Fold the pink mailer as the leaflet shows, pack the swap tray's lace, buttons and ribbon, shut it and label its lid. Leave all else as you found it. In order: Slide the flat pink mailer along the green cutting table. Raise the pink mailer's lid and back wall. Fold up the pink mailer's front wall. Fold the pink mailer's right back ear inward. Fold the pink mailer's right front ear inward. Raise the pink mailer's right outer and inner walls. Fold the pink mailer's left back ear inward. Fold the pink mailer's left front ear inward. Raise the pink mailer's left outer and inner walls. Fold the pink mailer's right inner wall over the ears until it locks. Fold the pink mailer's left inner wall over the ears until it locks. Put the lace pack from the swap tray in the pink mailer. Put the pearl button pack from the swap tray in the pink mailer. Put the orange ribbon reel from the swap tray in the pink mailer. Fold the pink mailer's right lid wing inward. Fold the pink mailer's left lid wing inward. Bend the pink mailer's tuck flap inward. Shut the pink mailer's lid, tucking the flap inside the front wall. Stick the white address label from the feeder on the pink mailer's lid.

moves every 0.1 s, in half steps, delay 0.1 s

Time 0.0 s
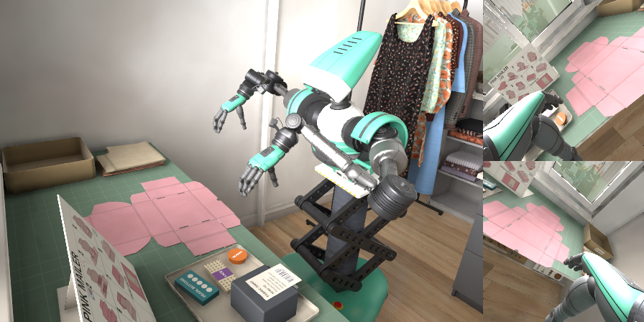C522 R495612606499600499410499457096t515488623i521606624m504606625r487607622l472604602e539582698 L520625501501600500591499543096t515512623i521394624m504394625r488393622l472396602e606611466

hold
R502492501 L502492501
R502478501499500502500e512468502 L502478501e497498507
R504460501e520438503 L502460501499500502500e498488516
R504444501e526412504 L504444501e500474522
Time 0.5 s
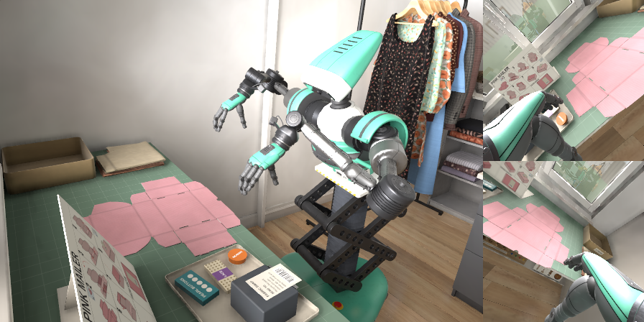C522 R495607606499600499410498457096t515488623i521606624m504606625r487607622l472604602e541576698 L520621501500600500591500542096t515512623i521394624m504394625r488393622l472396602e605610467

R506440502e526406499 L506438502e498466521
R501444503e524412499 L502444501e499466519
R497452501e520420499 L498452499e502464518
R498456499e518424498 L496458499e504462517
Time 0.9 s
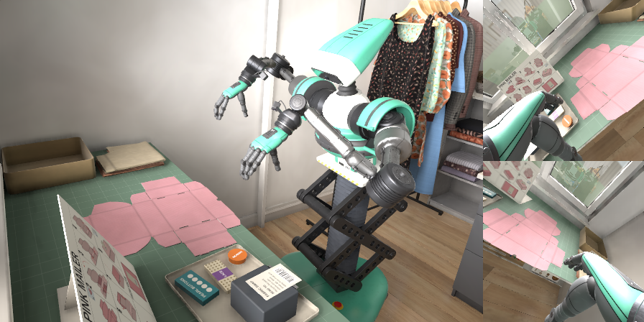C522 R496597606499600499410498457096t515488623i521606624m504606625r487607622l472604602e545562698 L521611501500600500591500542096t515512623i521394624m504394625r488393622l472396602e605605470

R500458500e516426498 L500458500e504464517
R500458500e514430497 L500460500e504466517
R498460499e512432496 L500460500e502470518
R498466499e508436495 L498468499e504474519
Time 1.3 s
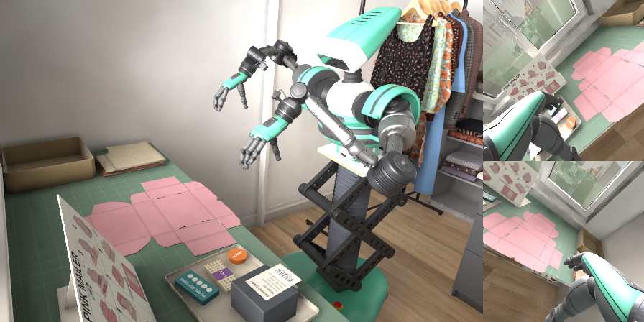C522 R495587606499600499410499457096t515488623i521606624m504606625r487607622l472604602e549543697 L520601501500600500591500542096t515512623i521394624m504394625r488393622l472396602e605596474

R498482499e506448496 L498482499501500498500e504486519
R498494499501500498500e501474496 L498496499e501498513
Re499494497
hold
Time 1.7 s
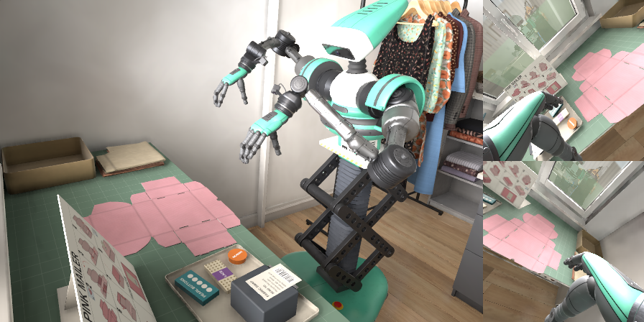C522 R495586606500600500410500457096t515488623i521606624m504606625r487607622l472604602e549536696 L520600501501600500591499542096t515512623i521394624m504394625r488393622l472396602e606595477

hold
hold
hold
R502498501 Lt514491502i501494498m500497500
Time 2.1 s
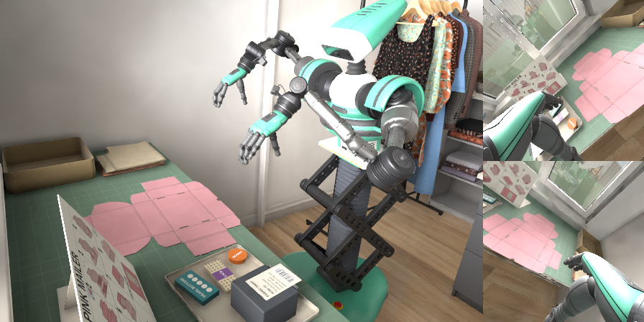C522 R495585606500600500410500457096t515488623i521606624m504606625r487607622l472604602e549537696 L520599501501600500591499542096t515512623i521394624m504394625r488393622l472396602e606595477

Lt545464498i502482491m500486497r499494498l499499499
Lt558435481i504473484m500477494r498484493l497496498
Lt539416461i504471478m500466485r496470483l493489492
Lt500421454i503482484m500473484l490481483
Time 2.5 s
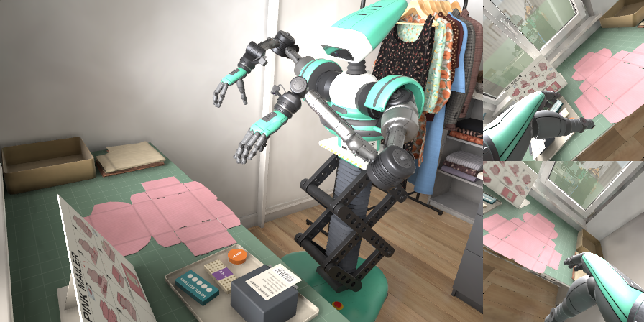C522 R495585606500600500410500457096t515488623i521606624m504606625r487607622l472604602e549537696 L520599501501600500591499542066t578448605i525367608m504367618r485375614l469392600e606595477

Lt479449470m500480485r497482485l492485485
Li501496495m500490490r499491491l495493491
Lt488493498i501497496r499494494
Lt495497499m501498497
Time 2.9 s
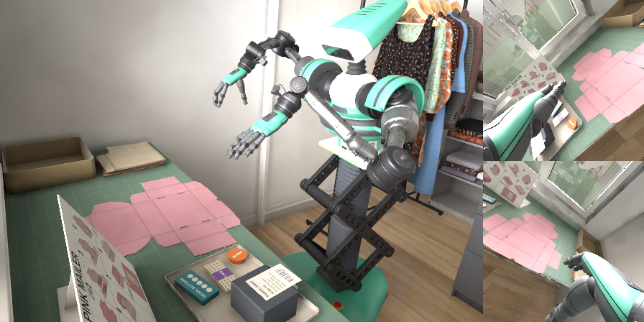C522 R495585606500600500410500457096t515488623i521606624m504606625r487607622l472604602e549537696 L520599501501600500591499542029t558397575i527358598m504348605r483356598l461380589e606595477

L501502498m501497497
L500506494497502503500
L501514485496502505500t501501500e528496489
L502524477493504508500m500499498e543490482
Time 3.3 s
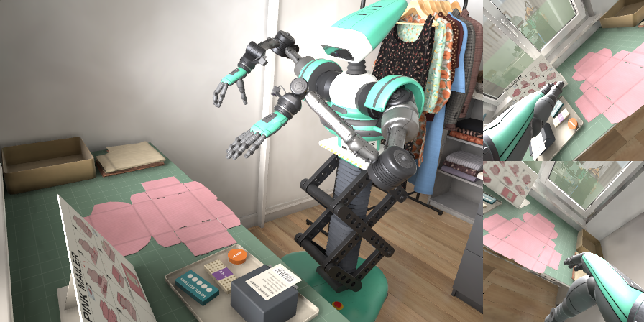C522 R495585606500600500410500457096t515488623i521606624m504606625r487607622l472604602e549537696 L520601500499600498591501542030t556396574i527357597m505346602r482355597l461380589e608595476

L505534470492506510500t499500500m500500499e558486477
L510544468489510511500t499499500m500501500e572484474
L518548464489512513500e585476475
L526556465489516513500e596468479
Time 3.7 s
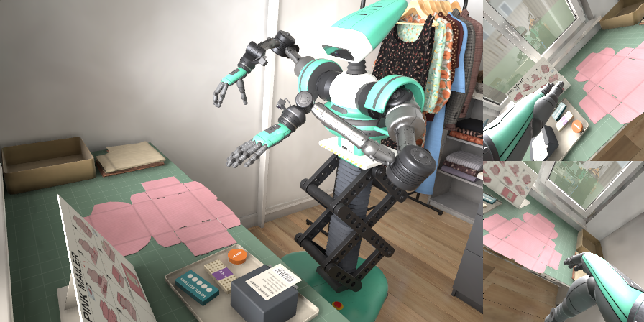C522 R495585606500600500410500457096t515488623i521606624m504606625r487607622l472604602e549537696 L521608494493600493593509537029t556396574i527357597m505347601r482355597l461380589e617593473

L538560468489518511500e603460484
L549562474492520510500t501500500e605450489
L559564480495522509500e604442497
L567560487498522506500t499500500e601436505
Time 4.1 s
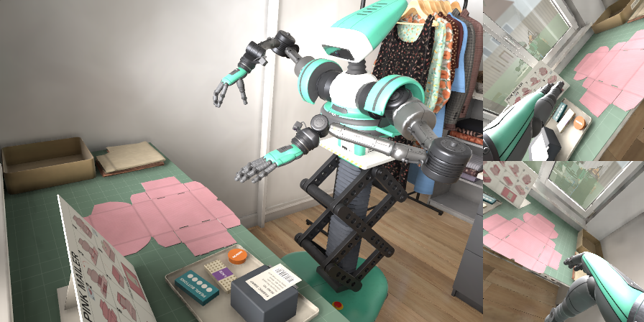C522 R495585606500600500410500457096t515488623i521606624m504606625r487607622l472604602e549537696 L530621488484598487596519521029t557396574i527357596m505347602r482355597l461380589e642582469

L575556495500522504500t497499500
L579548500505520504500
L581540507507520503500t499500500
L575530512507516503500t501501500
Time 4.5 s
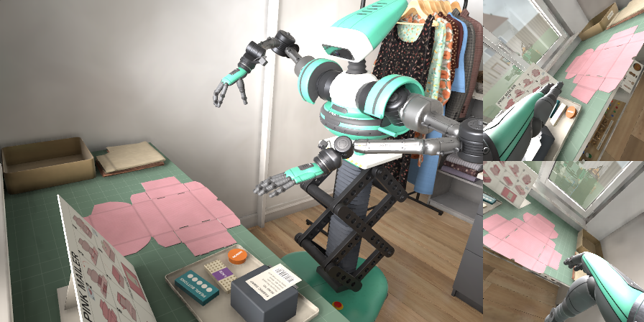C522 R495585606500600500410500457096t515488623i521606624m504606625r487607622l472604602e549536696 L546631488479597492597521508029t554395574i527357597m505347602r482355597l461380589e659568473

L567522515508514501500
L557516513508510501500t501500500
L545510511506508500500
L531506510504506500500
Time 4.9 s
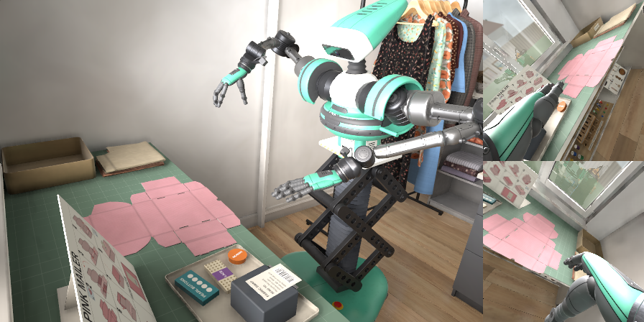C522 R495585606500600500410500457096t515488623i521606624m504606625r487607622l472604602e549536696 L557635491477597498597523501029t556396574i527357597m505347602r482355597l461380588e667557478

L515504506
L506502502
L500500500502500501500
hold
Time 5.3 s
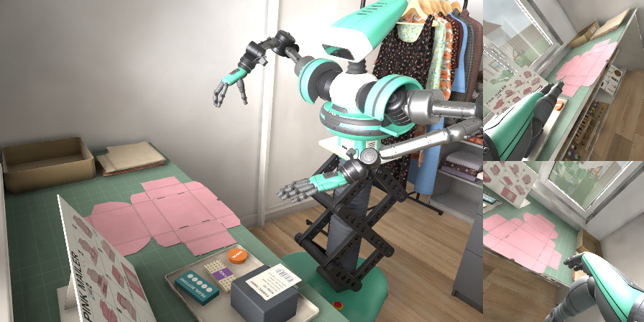C522 R495585606500600500410500457096t515488623i521606624m504606625r487607622l472604602e549536696 L559635491477597500597523500029t555396574i527357596m505347602r482355597l461380588e668555478

hold
hold
Rt511507502i500505498m500502500
Rt543533499i502515493m500510498r500506498l499501499
Rt559563483i504529481m500524494r498514495l496506496
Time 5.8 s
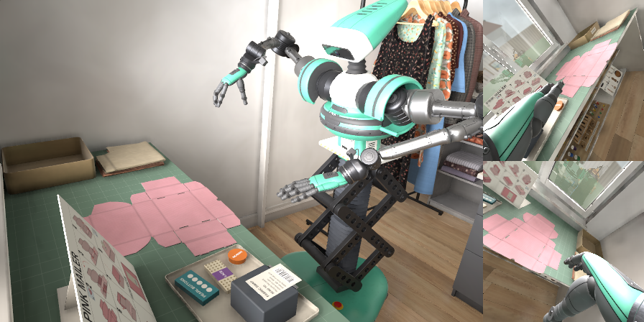C522 R495585606500600500410500457096t533498625i522612622m504610625r487608621l472604602e549536696 L559635491477597500597523500029t555396574i527357597m505347602r482355597l461380588e668555478

Rt542583463i505528479m500538483r496527485l492513490
Rt498583454i504523479m500533480r496529481l491515487
Rt482552469i502512488m501514489l493512488
Rt481523487m501507492r499509491
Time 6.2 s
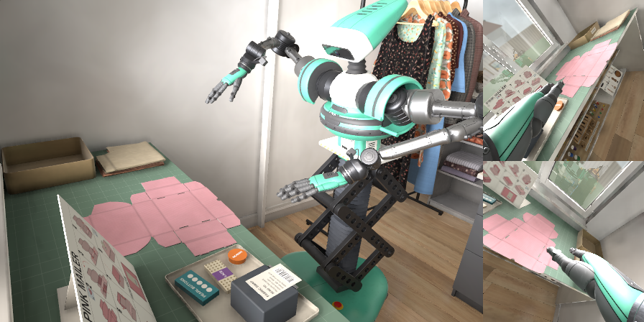C522 R495585606500600500410500457034t567596578i526641600m504649606r483641602l463617592e549536696 L559635491477597500597523500029t555396574i527357597m505347602r482355597l461380588e668555478

Rt489507498i500502497r499503496l497504495
Rt494503499i500501499r499502497l498503496
R495504502499500502500l499503496
R483520506497498503500t498501499
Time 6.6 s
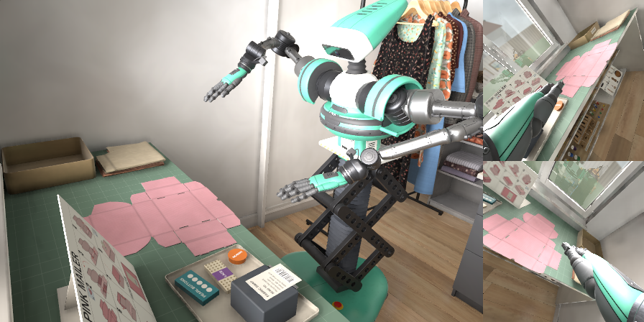C522 R495585606499600499410499457030t557603575i527642599m505653602r482644598l461619590e549536696 L559635491477597500597523500029t555396574i527357597m505347602r482355597l461380588e668555478

R465544512494494504500t499501499i500501498
R450574519493490508500t501500499i500501498
R446606522492484510500t501500499i500501499
R456636515491480512500i500500499
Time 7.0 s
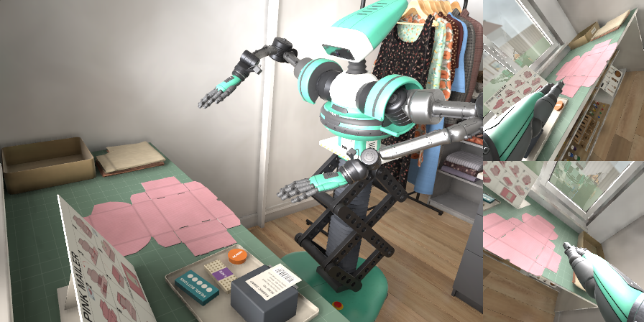C522 R486599609495600495413493452029t556604574i526642599m505653602r482645597l461619590e547549701 L559635491477597500597523500029t555396574i527357597m505347602r482355597l461380588e668555478

R475656503493474512500i500501499
R500664489493470512500t499500500i500501498
R527660474493466512500e509626505
R546642460493466512500i500502497e510610497
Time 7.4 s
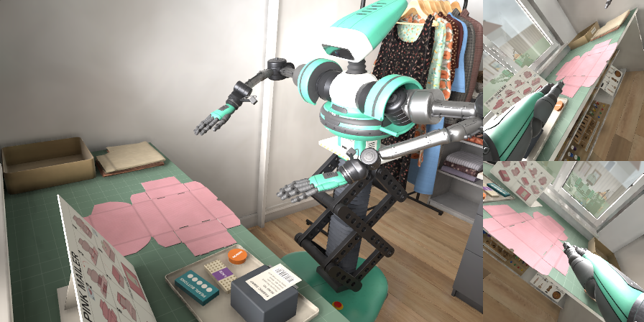C522 R484630608489599488425485436029t555604574i526642600m505653602r482645597l461620589e547573703 L559635491477597500597523500029t555396574i527357596m505347602r482355597l461380588e668555478

R551610455493470512500i501502497
R547576462495478509500
R532544478496486505500
hold
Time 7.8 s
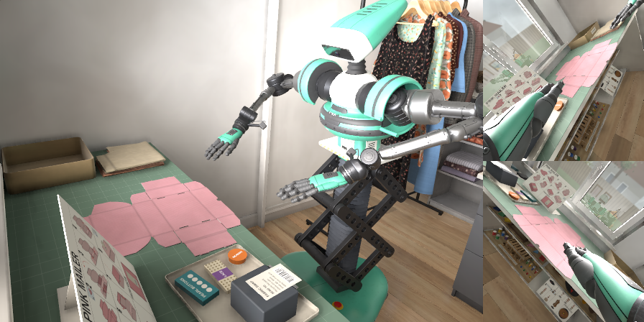C522 R492647600486598483437478425029t555604574i527641600m505653602r482645597l461620589e549587702 L559635491477597500597523500029t555396574i527357597m505347602r482355597l461380588e668555478

Ri500503497
hold
R500500500i500503496l499503497
Ri500502497
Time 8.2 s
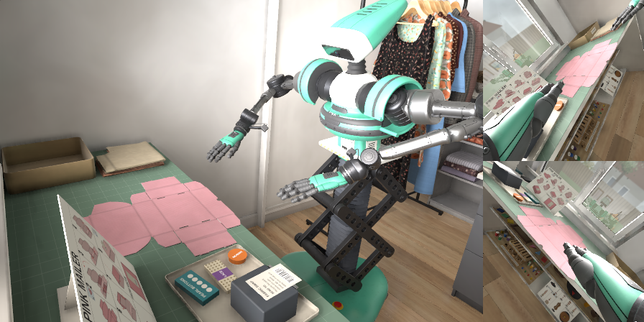C522 R492648600485597483438477425030t555604574i527644597m505653602r482645597l461620589e549587702 L559635491477597500597523500029t555396574i527357597m505347602r482355597l461380588e668555478

Ri500500499 B502498501
Ri500499501l500502497 B508494503
B515488506
B523482509
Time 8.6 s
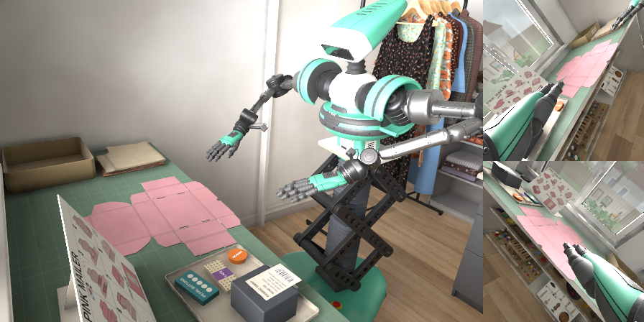C522 R490647600485597483438477425030t555604574i527644597m505653602r482645597l461621587e545587702 L558635492477597500597523501029t555396574i527357597m505347602r482355597l461380588e665555480

Rl499503497 B529477511
B535472514
B540469516
B544466517
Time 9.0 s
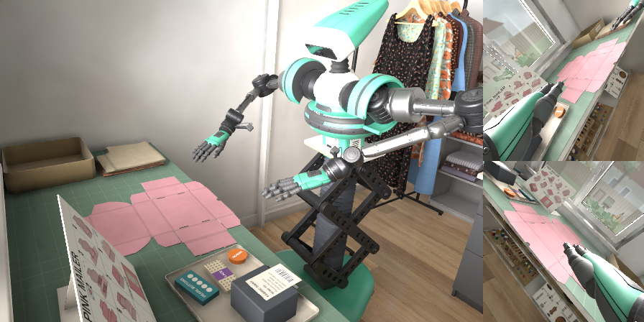C522 R472648599486597482441477422030t555604574i527643597m505653602r482645597l460624584e524587703 L544635493477597499597523505029t555396574i527357597m505347602r482355597l461380588e653555485

Rl500499501 B546465518
B547463519
B547463519
B545465517
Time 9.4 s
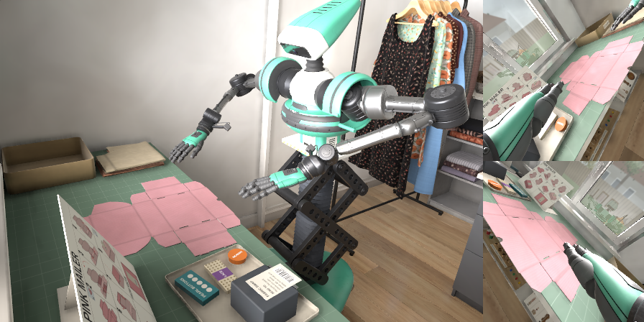C522 R449648596487597481445477420030t555604574i527643597m505653602r482645597l460623585e496587703 L526635495477597498597523509029t555396574i527357596m505347602r482355597l461380588e636555492

B542468516
B538471515
B532474513
B526479510
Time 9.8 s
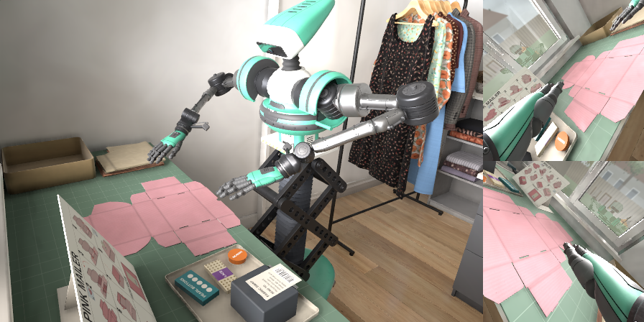C522 R430648593488597481448478417030t555604574i527643597m505653602r482645597l460623585e472587702 L511635495478597497597522514029t555396574i527357596m505347602r482355597l461380588e621555497

B519485507
B511491505
hold
hold
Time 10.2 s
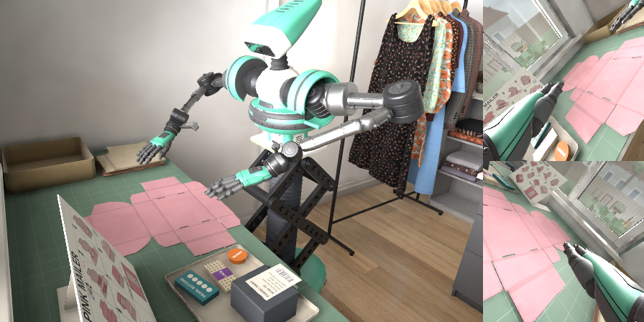C522 R423648592489597481450478417030t555604574i527643597m505653602r482645597l460623585e464587702 L506635495478597497596522515029t555396574i527357596m505347602r482355597l461380588e616555499

hold
hold
hold
hold
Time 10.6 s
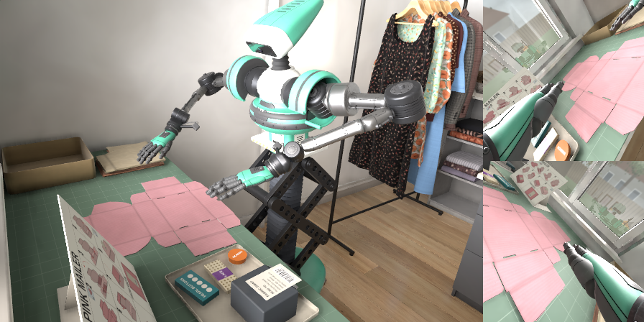C522 R424648592488597481450477417030t555604574i527643597m505653602r482645597l460623585e464587702 L507635495478597497596523515029t555396574i527357597m505347602r482355597l461380588e616555499

hold
hold
E505505
E521522
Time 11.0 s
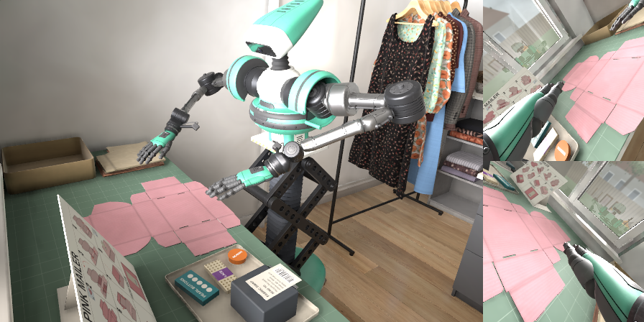C522 R424648592488597481450477417030t555604574i527643597m505653602r482645597l460623585e464587702 L507635495477597497596523515029t555396574i527357597m505347602r482355597l461380588e616555499

E542543
E553554
E544546
hold
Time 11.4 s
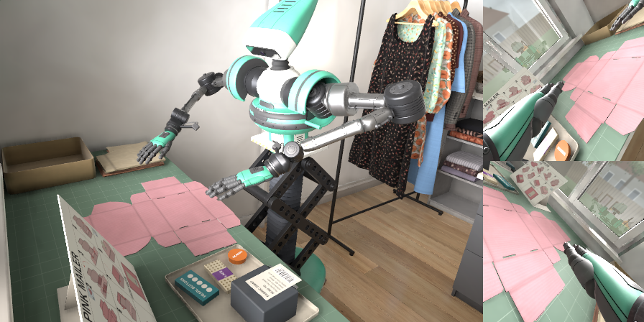C522 R424648592488597481450477417030t555604574i527643597m505653602r482645597l460623585e464587702 L507635495478597497596523515029t555396574i527357597m505347602r482355597l461380588e616555499

hold
hold
hold
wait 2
R521516522500502500500 L496536502
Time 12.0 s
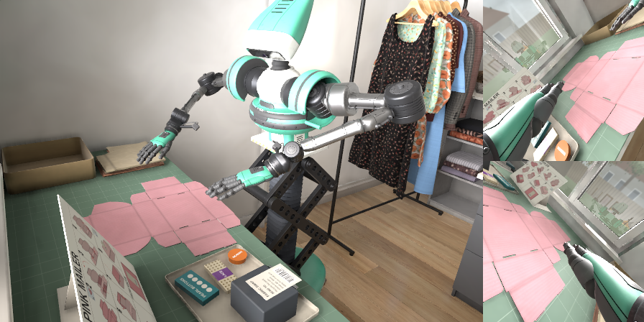C522 R424648592488597481450477417030t555604574i527643597m505653602r482645597l460623585e464587702 L507635495478597497596523515029t555396574i527357596m505347602r482355597l461380588e616555499

R542530543 L493572505500502500500
R561544555e479390505 L490596508
R565546550501500499500e475402491 L492600506
R555556547 L492606506499502499500
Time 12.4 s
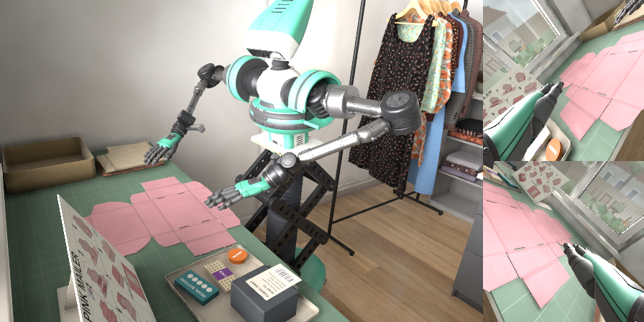C522 R432654600488597481449477417030t555604574i527643597m505653602r482645597l460623585e462570703 L505649496477597497596523514029t555396574i527357596m505347602r482355597l461380588e612567494

R533582529 L495612503
R511588512e530596514 L497598503
R503558503 L500558503
hold
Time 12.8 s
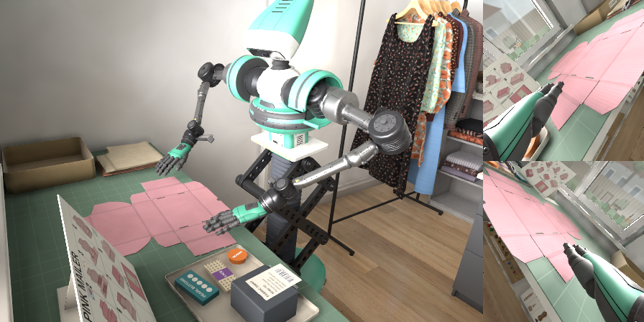C522 R438669605488598481448478417030t555604574i527643597m505653602r482645597l460623585e466581704 L504670497478598497597522513029t555396574i527357596m505347602r482355597l461380588e605577490

R500500500
hold
R500500500
hold
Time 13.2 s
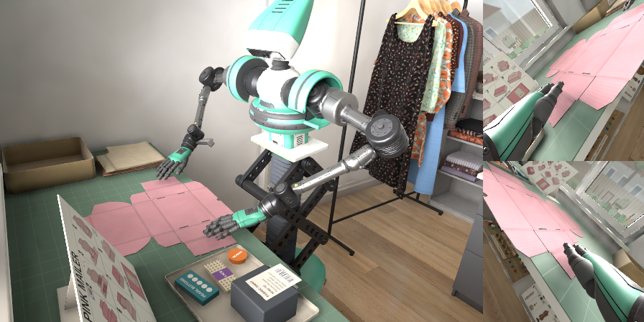C522 R438670605488598481449478417030t555604574i527643597m505653602r482645597l460623585e466582704 L505670497478597497597522513029t555396574i527357596m505347602r482355597l461380588e605577490

hold
R499498499 L499498499
hold
hold
hold
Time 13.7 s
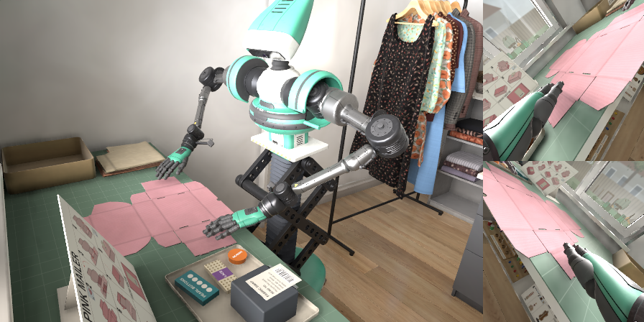C522 R438670605488598481449478417030t555604574i527643597m505653602r482645597l460623585e466582704 L504670496478597497597522513029t555396574i527357596m505347602r482355597l461380588e605577490

R498508496 L501518496
R500516492 L502538491
R501524493 L504546493
R501526499 L505538494
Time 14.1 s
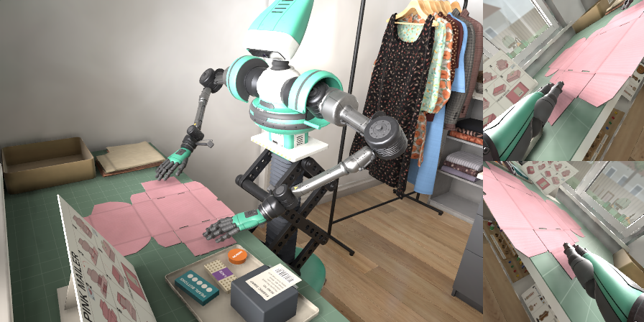C522 R438672604488598481449478417030t555604574i527643597m505653602r482645597l460623585e467586704 L505675496478597497597522513029t555396574i527357596m505347602r482355597l461380588e603580490

R501528501 L505532497
R504526504 L506528500i500500501m499500500
R504520504 L507524501m499500501r500501501
Rm500497504 L506520500m499502503
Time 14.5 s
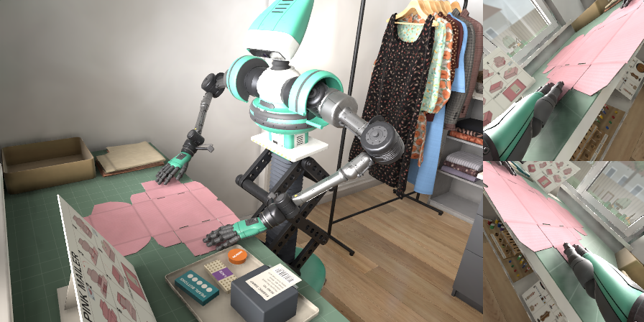C522 R438676604487597480449477417032t555604574i527645595m504656598r482646596l460623585e469591704 L505679495475597496596525513033t555396574i527354593m505343597r482353594l461380588e602583490

Rm500496506 Li500504505
Ri500497503r501498503 Lm499505507r501504505
Rm500496505r501497503 Li500505505m499505507r501505506
R502512504i501497504r501497504 L508514500i500505505m499507508r501505506
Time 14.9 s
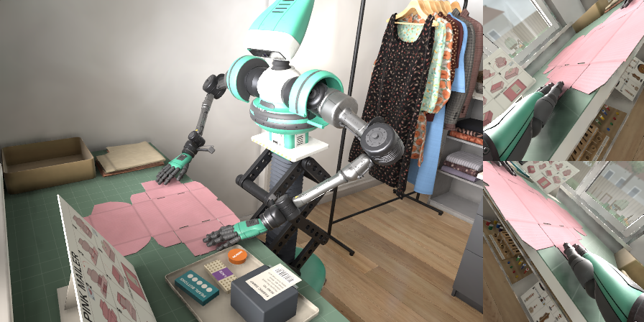C522 R438677604486597479449475418032t555604574i526645595m504656598r482646596l460623585e470591704 L505679495474597496596526513033t555396574i526354594m504342597r482353594l461379588e602583490

R502518504m501496505 L513516501i500505505m499508510r501505506
R507520507m501494507r502497504 L520518502m500508510r501505506
R517518508m500493508 L529518504i501504505m500509510r501506506l500498497
R533514511i500495506m500492510 L544518508
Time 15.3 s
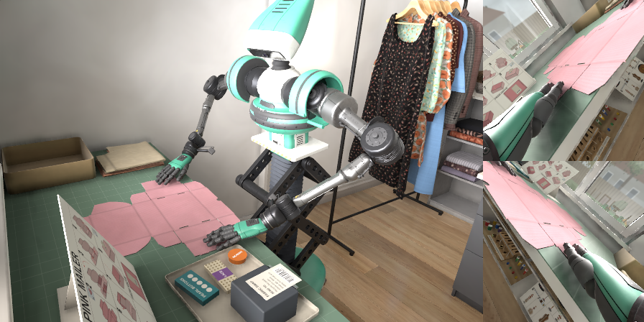C522 R438678604485596478449473418033t555604574i527646594m504657597r482647595l460623585e471593705 L505679496474596495596526513032t555396574i526355594m504343598r482353595l461379588e603582490

R555514514i501494507m501492510 L564518512m500510510r501506507
R570512517r502495506 L583520513i501505506m500510510
R580512518i502493507r502494507 L594520515i501505506m500510511l498498497
R582512520508498494500i503493508m502491511 L597522515i501505506m501509510r502505505
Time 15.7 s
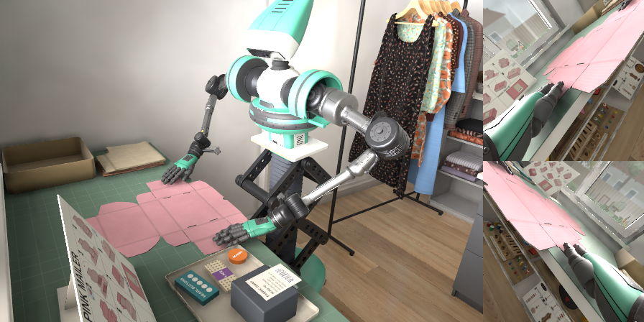C522 R447678605485596478448473419033t555604574i525646594m503657597r482647594l460623585e475592707 L515679498473596495595527512030t555396574i527356596m504345600r482355598l463377585e608576492

R577512518i503493508m503490511r502493507 L593522513m501509510
R566512516i503493508m503490511r503493508 L579522511l497504504
R550512513i503492508r503493508 L560520508m500511511l499499498
R535514509i504493507m504489512r503493508 L540518504m500511512r500506506l500501500
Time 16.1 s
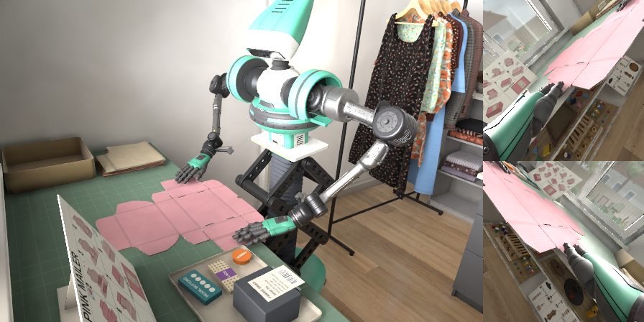C522 R459678607485596477448473419032t555604574i525644596m503656599r481646596l460623585e479591709 L529679501473596495595528512031t555396574i528355595m505344599r484354596l460380589e611570493

Ri504493507m504488512 L527518500i499506506m500512513l500497496
R513506504 L517510496i499506507m499513513r499506507l500497496
R507488501i505493507m505487513r504493507 L510492495i498507508r499507507
R506472500i505493507 L505474494i498508508m499514514r499507507
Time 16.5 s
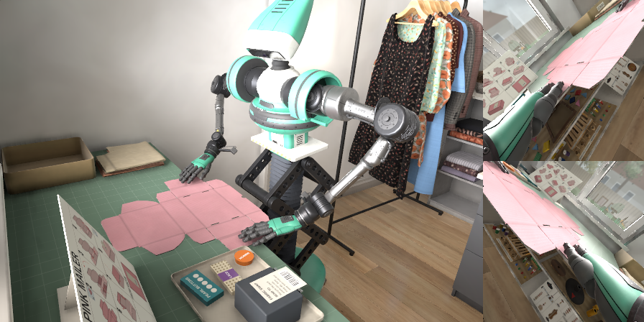C522 R461677607485596477447473419030t555604574i526642598m503654601r482644598l460623585e478590709 L532679502473596495595527512031t555396574i528356596m505345600r483355597l460380588e611567494

R503458503i503496504m505489510 L504460496r499505505
R501460501i500501499r500501499 L503462497i499503503m499510509r499500501
R500476500i497506495m500502498r498505495 Li500496496r500496496
Ri497506494m497508493r497505495 L500492500i501494494m500493494r500495495
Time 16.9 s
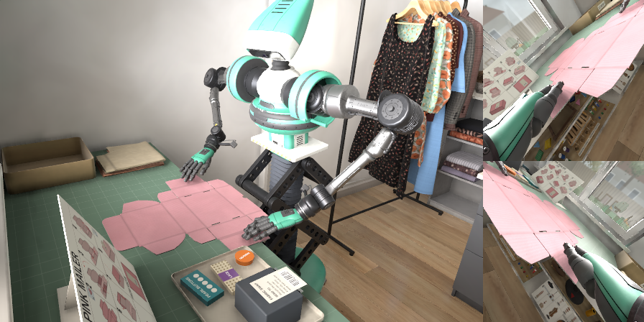C522 R462670607488597481448477418022t555604574i530638602m508642612r485640602l460623585e469581707 L533672501477597497596523513020t555396574i526363603m504359613r482360602l461379588e613561495

R501498501m497509492r498504496 Lm500489491
Rm498507493 Lm500490491r500498498
Ri500499500 Lm500496495
Ri500499500 Lm500497496
